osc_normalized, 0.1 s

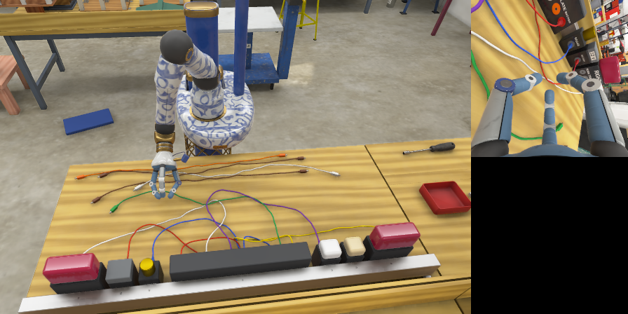R 476 -180 84, 87 -5 -49, 19 -88 44, 28, tips 0 -22 146, 19 11 146, -19 11 147. Base. Camera 1170 -39 962, -69 10 -72, 12 99 2

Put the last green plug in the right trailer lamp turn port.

[-0.061, -0.113, -0.002, 0.005, 0.018, -0.109, 0.60, 0.000, 0.000, 0.000, 0.000, 0.000, 0.000, 0.000, 0.000, 0.000, 0.000, 0.000, 0.000]
